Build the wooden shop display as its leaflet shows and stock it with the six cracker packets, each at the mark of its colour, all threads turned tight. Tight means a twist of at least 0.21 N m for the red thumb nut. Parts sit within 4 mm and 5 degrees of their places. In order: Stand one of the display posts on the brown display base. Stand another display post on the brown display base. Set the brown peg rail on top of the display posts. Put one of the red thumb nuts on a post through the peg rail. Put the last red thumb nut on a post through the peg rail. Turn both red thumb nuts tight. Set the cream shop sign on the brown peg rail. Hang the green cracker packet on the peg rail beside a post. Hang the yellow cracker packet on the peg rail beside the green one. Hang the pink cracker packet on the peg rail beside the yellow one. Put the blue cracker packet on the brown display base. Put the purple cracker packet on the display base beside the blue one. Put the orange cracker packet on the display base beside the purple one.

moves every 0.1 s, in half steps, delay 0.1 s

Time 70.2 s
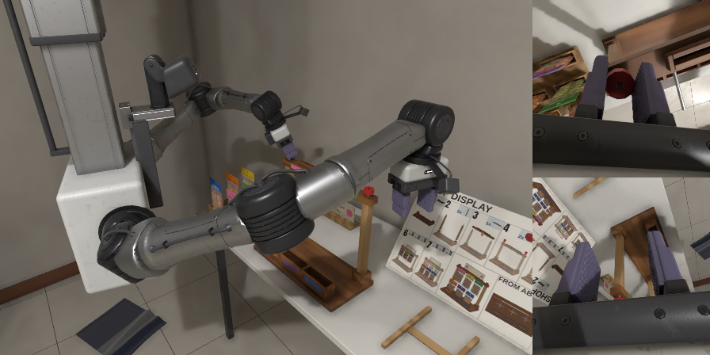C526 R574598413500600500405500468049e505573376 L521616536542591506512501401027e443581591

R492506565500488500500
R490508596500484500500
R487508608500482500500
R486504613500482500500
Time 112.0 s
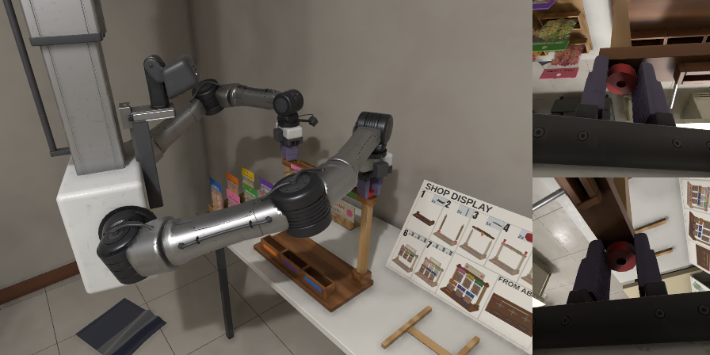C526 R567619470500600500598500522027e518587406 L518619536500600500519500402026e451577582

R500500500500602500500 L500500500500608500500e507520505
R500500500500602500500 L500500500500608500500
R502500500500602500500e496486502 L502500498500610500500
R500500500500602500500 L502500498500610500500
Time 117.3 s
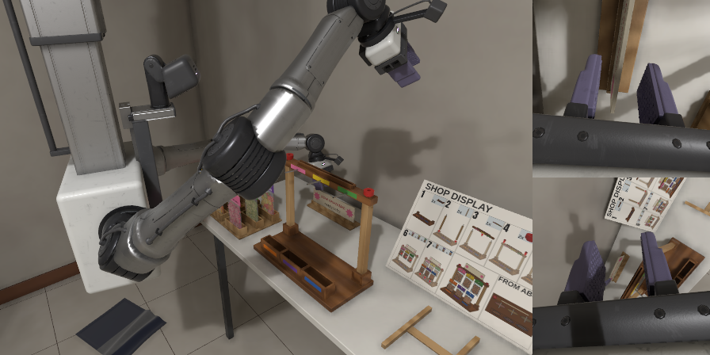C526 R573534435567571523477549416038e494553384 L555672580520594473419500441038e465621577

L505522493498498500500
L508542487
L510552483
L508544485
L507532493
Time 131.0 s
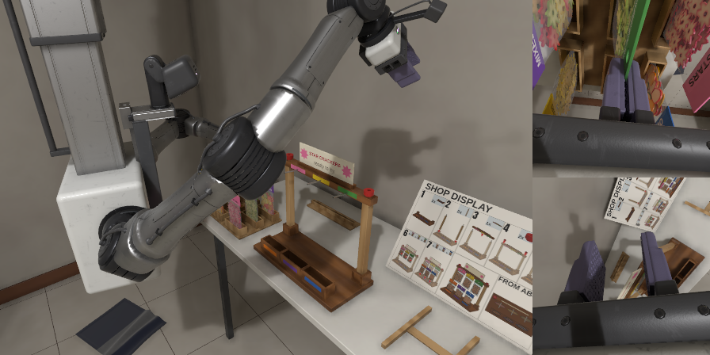C526 R573534435567571523477549416038e494554384 L478660565499600500419499441001e412608612

L508418483505500495500e513460492
L519422459507500491500e532456486
L530430432509500489500e559452474
L539444410509500489500e582454463
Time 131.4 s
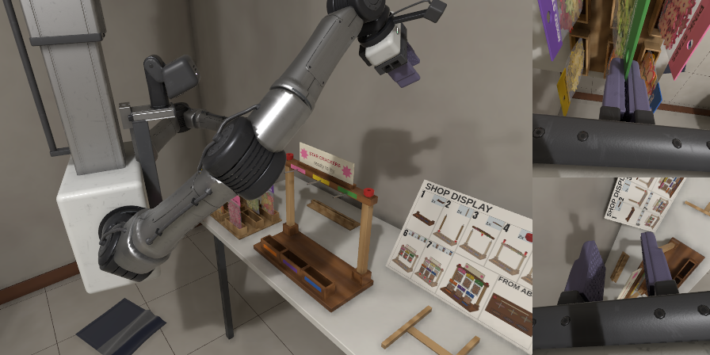C526 R573534435567571523477549416038e494554384 L481644560504600503419505441001e418600610

L544456400507500491500e593456454
L548464399505500493500e596460446
L550470399505500493500e595462438
L550472399503500494500e592464430
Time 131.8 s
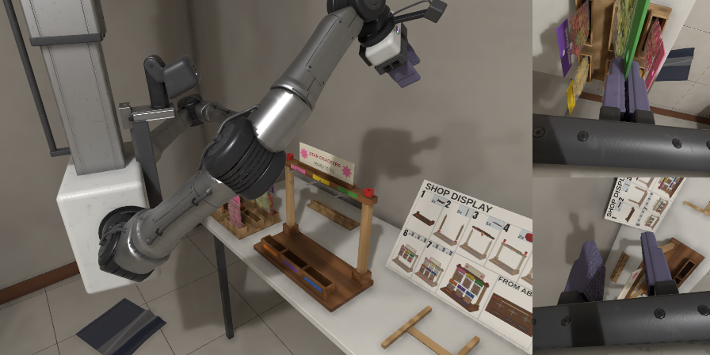C526 R573534435567571523477549416038e494554384 L489636542509599508420512442001e433593602

L552478397503502494500e587468425
L553480397503500496500e585472419
L554482398503500496500e580476413
L554482400501500496500e571478410
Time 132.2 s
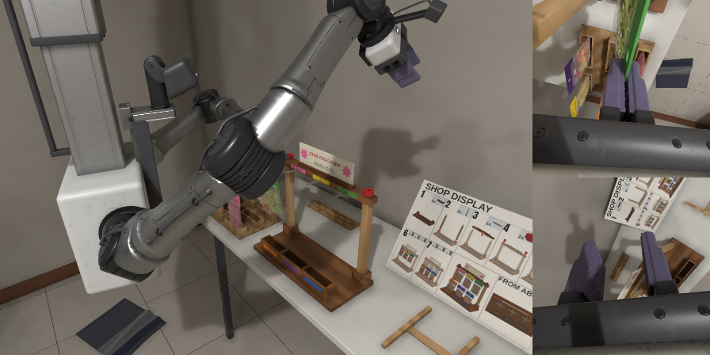C526 R573534435567571523477549416038e494554384 L501631519513598511420518442001e455585582

L556484400501500494500
L558486402501500494500
L562486401503500496500
L566488403503500496500
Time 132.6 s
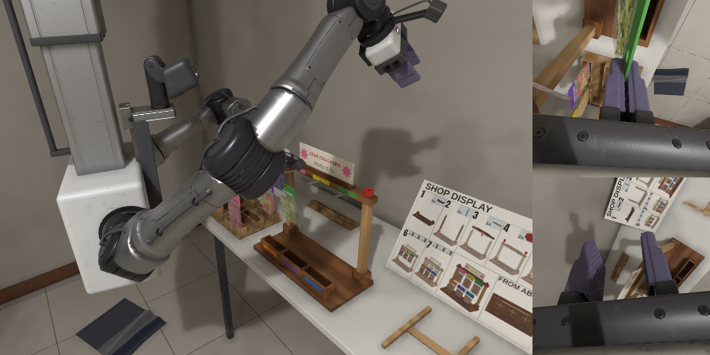C526 R573534435567571523477549416038e494554384 L510628501516598513421521442001e465582567

L571488406e543494394
L574490416501500494500e535496395
L579488426e529502398
L576492448501500494500
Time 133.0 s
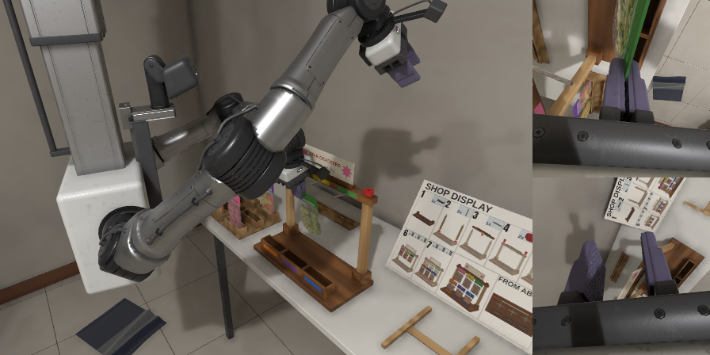C526 R573534435567571523477549416038e494554384 L526625480519597515422524443001e476582540

L564494478501500496500
L545500504
L528500515
L516502512
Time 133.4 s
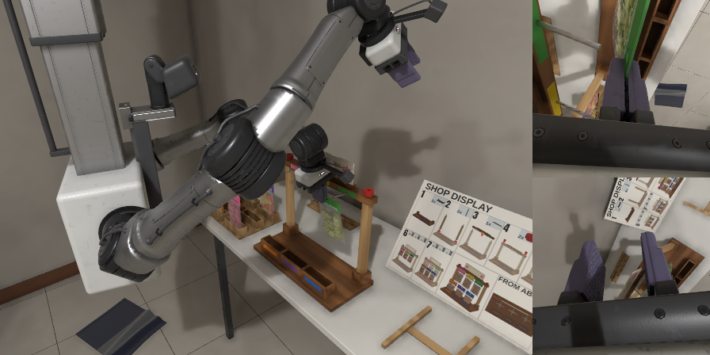C526 R573534435567571523477549416038e494554384 L538624475520597516422526443001e478584532

hold
hold
hold
hold
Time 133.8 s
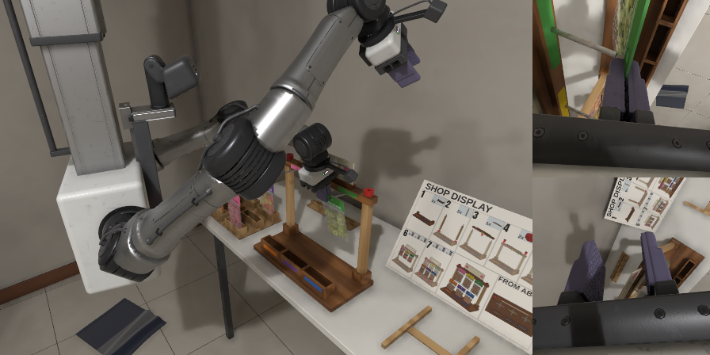C526 R573534435567571523477549416038e494554384 L539625476521597516422526443001e478584532

L505498507500500498500
L512496513
L521498520
L527502521
L527504519
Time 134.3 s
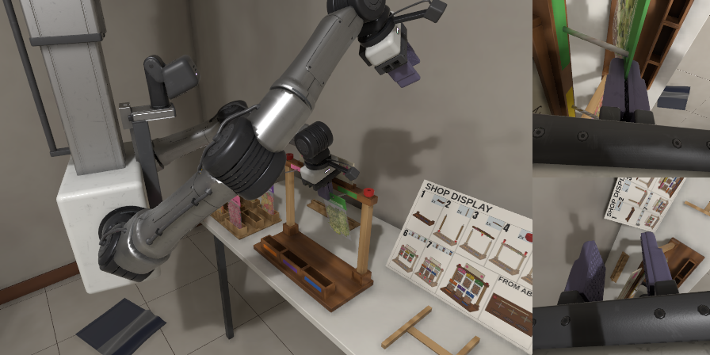C526 R573534435567571523477549416038e494554384 L542624479521596516422526443001e478585533

L522504515
L515504510
L509504507
L504502503
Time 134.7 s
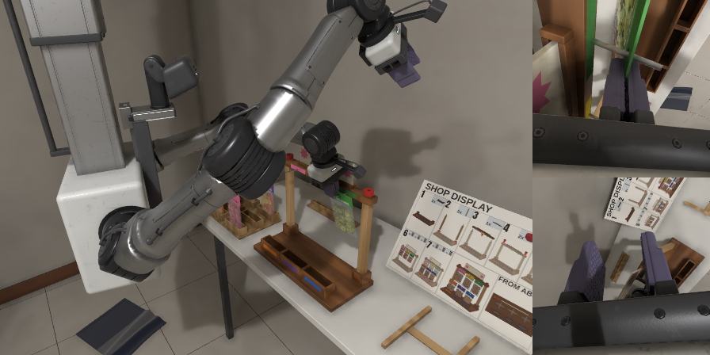C526 R573534435567571523477549416038e494554384 L546625482521596516422526443001e479586533

hold
L500500500
hold
L500500500500500500515
hold
L500500500
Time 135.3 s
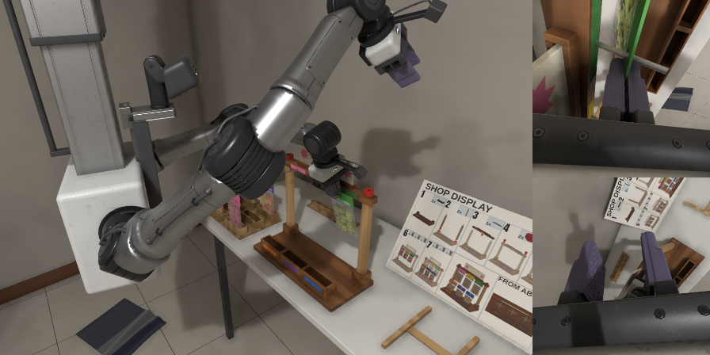C526 R573534435567571523477549416038e494554384 L546625482521596516422526443001e479587533

hold
hold
hold
L498496500
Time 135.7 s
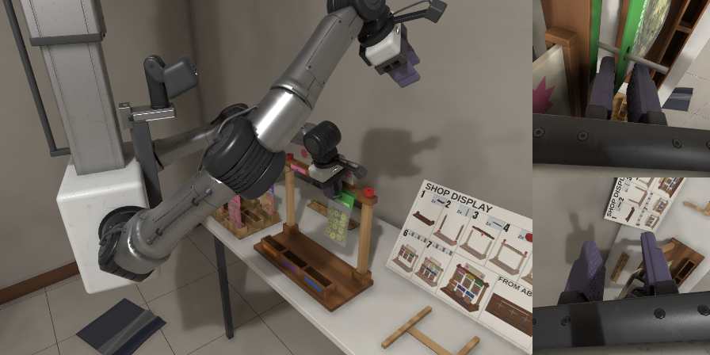C526 R573534435567571523477549416038e494554384 L546625482521596516422526443016e479587533

L494474497
L485448494e489466495
L466434504e480454517
L445436525502500500500
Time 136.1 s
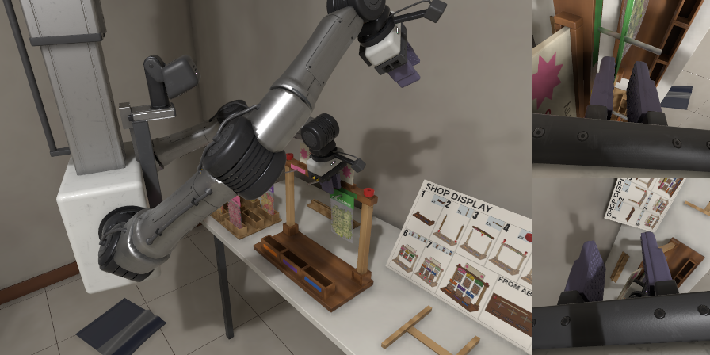C526 R573534435567571523477549416038e494554384 L544618481522596516422527443016e478584532

L430454551502500502500
L422468568
L423486580502500504500e456480602
L428498586e452488603
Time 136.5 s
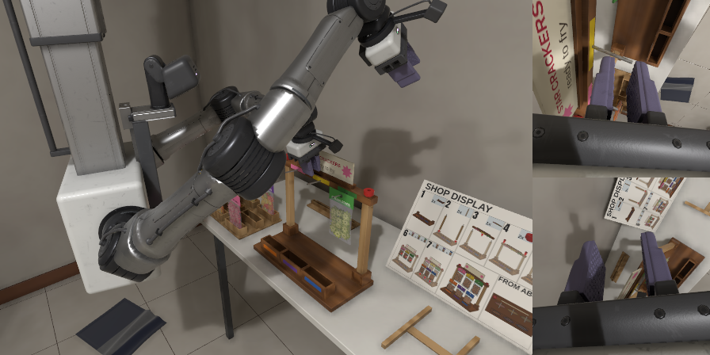C526 R573534435567571523477549416038e494554384 L528609494521596517422527443016e469575551

L431510591500502504500e450500603
L435518595e448512603
L440524596499500504500e446516598
L444528596e443522592
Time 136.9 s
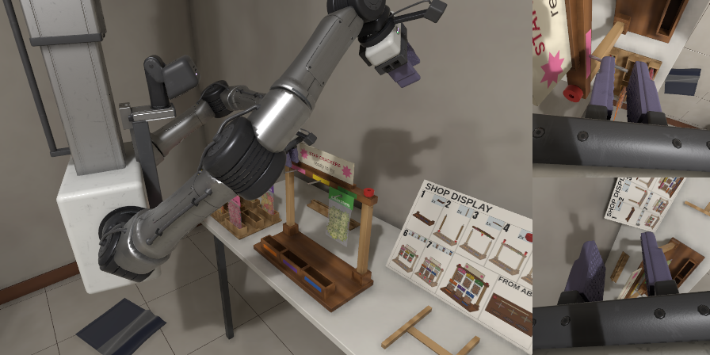C526 R573534435567571523477549416038e494554384 L515612513520597517421526444016e459576572

L446532596499500504500e439526588
L447536595499500504500e436532585
L452540597497500506500e433534579
L453542595497500506500
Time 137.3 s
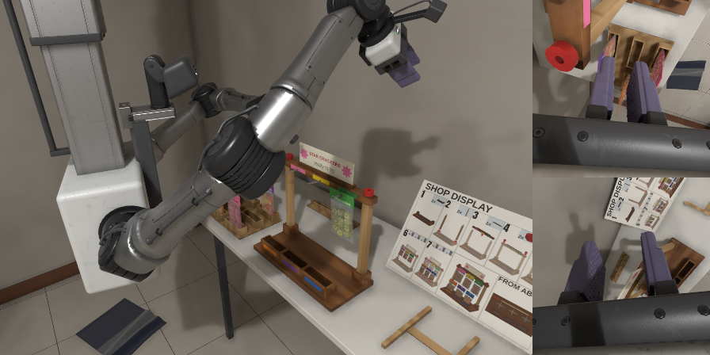C526 R573534435567571523477549416038e494554384 L506618530518597516421524443016e449580585

L455542594497500504500
L455544594497500504500
L459546594497500506500
L459550594495500507500
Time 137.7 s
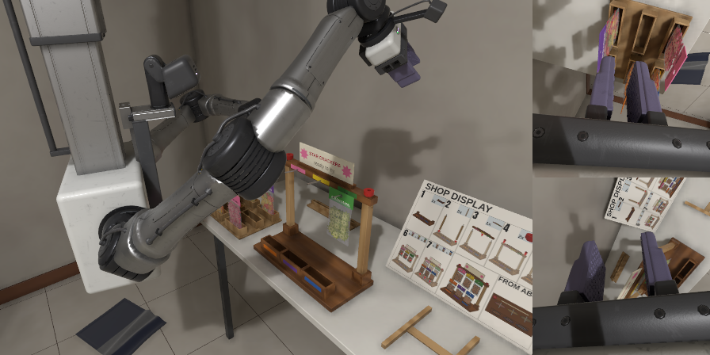C526 R573534435567571523477549416038e494554384 L496628552514598512420519443016e430591603

L463550593495498507500e423538542
L463552593495498509500
L467554593493500509500
L469556591491500509500
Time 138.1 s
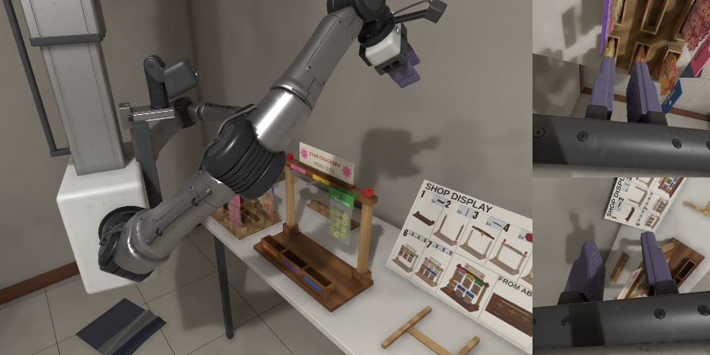C526 R573534435567571523477549416038e494554384 L488639571509599508419512442016e415600610

L473556586491498509500
L476554580491498509500
L484544563493500509500
L489532544495500507500
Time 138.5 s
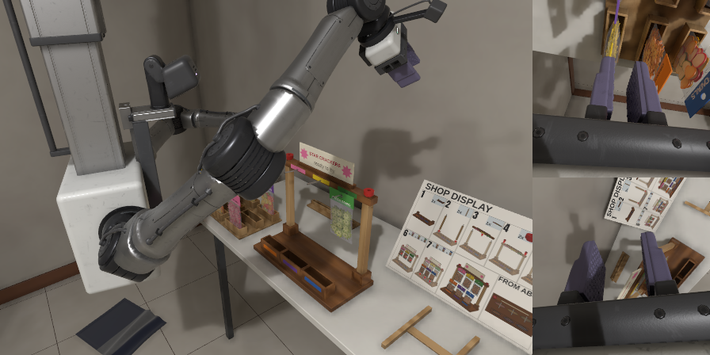C526 R573534435567571523477549416038e494554384 L483650587502600501419503441016e405607614

L495518525497500504500
L496512515
hold
L500502502
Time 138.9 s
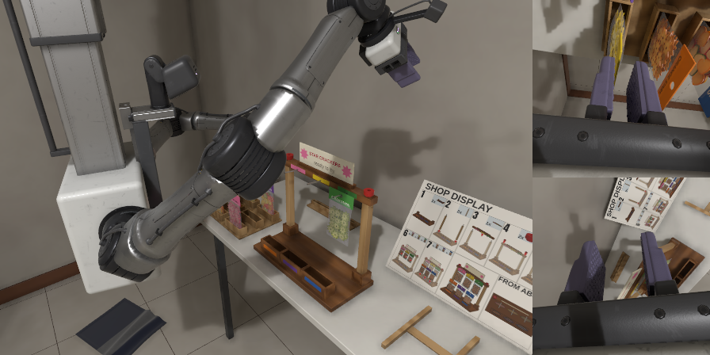C526 R573534435567571523477549416038e494554384 L482653591500600500419500441016e404608614

hold
hold
L502518502e500498500
L504536501
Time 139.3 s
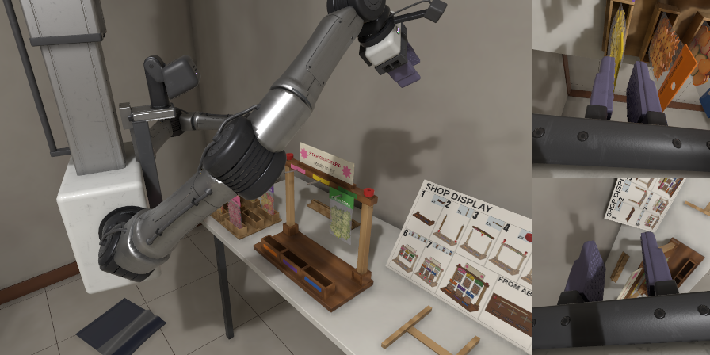C526 R573534435567571523477549416038e494554384 L483654591500600500419500441016e404608614

L504542501
L502534500
L500524500
L498514500
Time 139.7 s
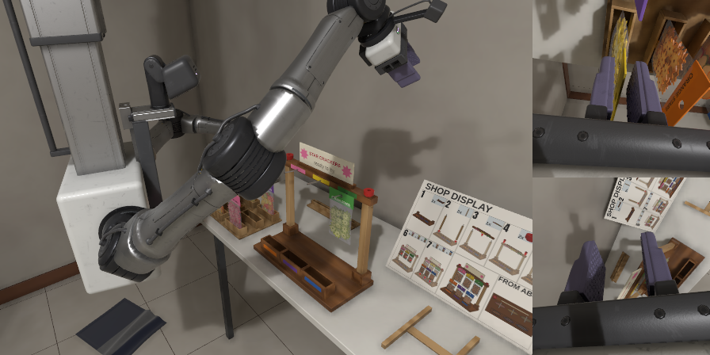C526 R573534435567571523477549416038e494554384 L483661591500600500419500441016e405610614

L498508502
hold
hold
hold
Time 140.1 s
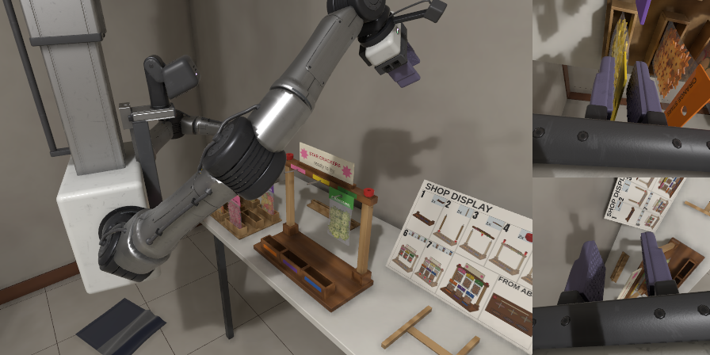C526 R573534435567571523477549416038e494554384 L483662591500600500419500441016e405610614

hold
hold
hold
hold
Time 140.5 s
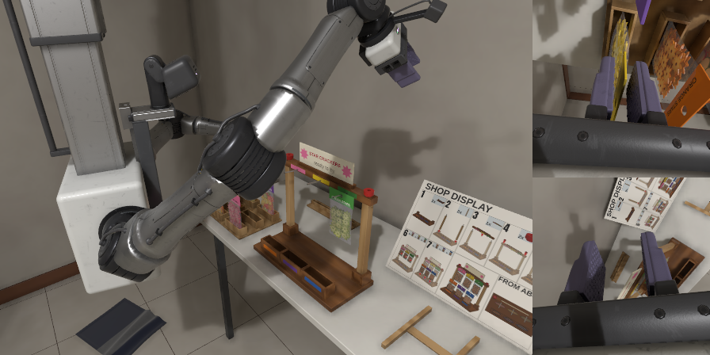C526 R573534435567571523477549416038e494554384 L483662591500600500419500441016e405610614

hold
hold
hold
L502500500500502500484
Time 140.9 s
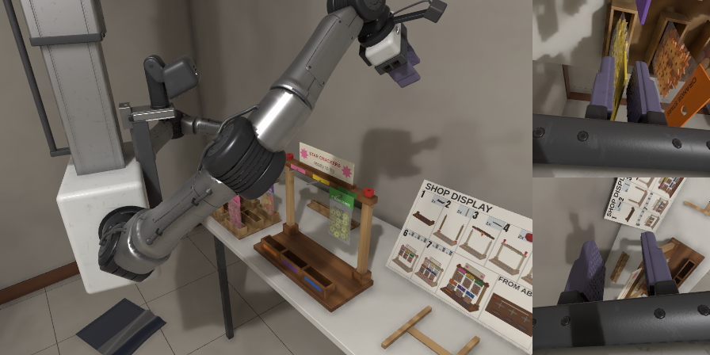C526 R573534435567571523477549416038e494554384 L483662591500600500419500441016e405610614

hold
hold
hold
hold
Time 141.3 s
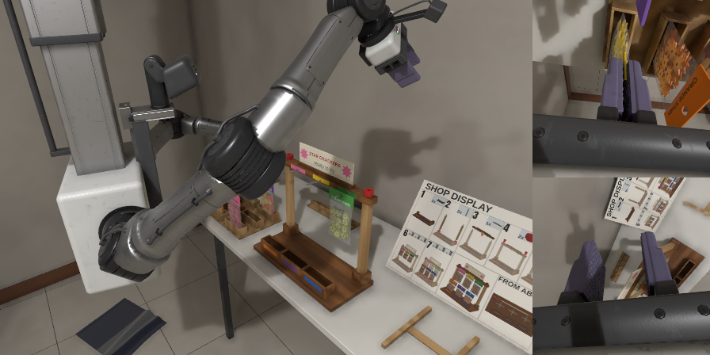C526 R573534435567571523477549416038e494554384 L483662591500600500419500442002e405610614

hold
L498484500
L498458500
L500432498
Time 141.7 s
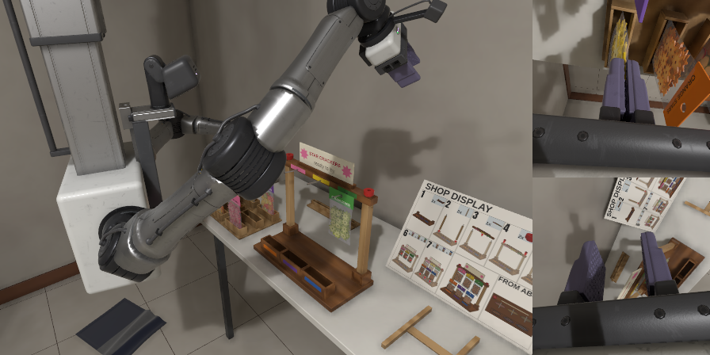C526 R573534435567571523477549416038e494554384 L483658591500600500419500442001e404609614

L498416496502500500500
L494404487504500500500e501462496
L491400475506500497500
L493404457508500497500
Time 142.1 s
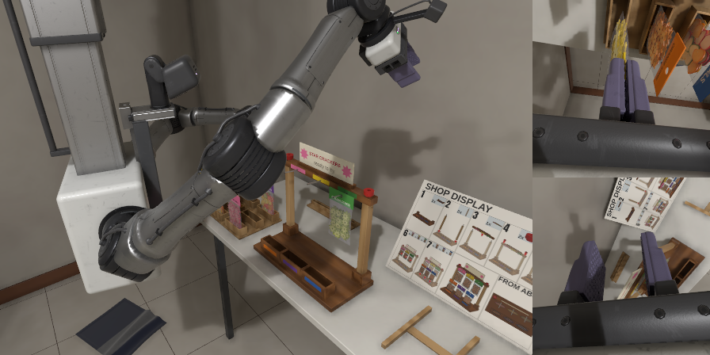C526 R573534435567571523477549416038e494554384 L482642589501600502419502442001e404605614

L496414438508500497500
L502426419506502497500
L507440408506502497500
L510456400e555454475
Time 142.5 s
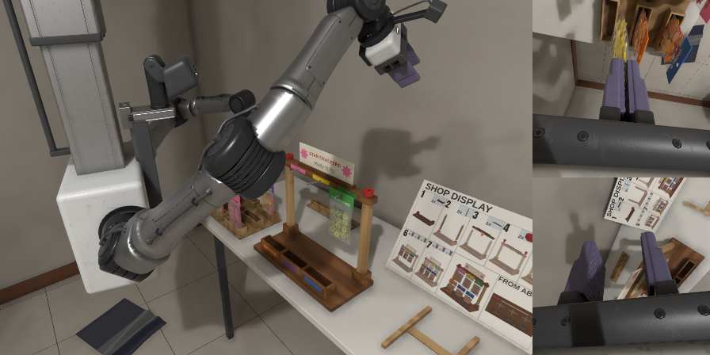C526 R573534435567571523477549416038e494554384 L482624573504600507419507442001e411595611

L511468396504500500500
L515476393504500500500
L519482391502500498500
L522490390502500498500
